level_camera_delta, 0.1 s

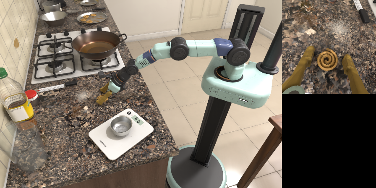R -187 659 737, -67 74 3, 5 0 100, 70. Camera 1593, 0 66 75, 100 0 0

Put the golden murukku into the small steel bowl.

R500504500500500500501
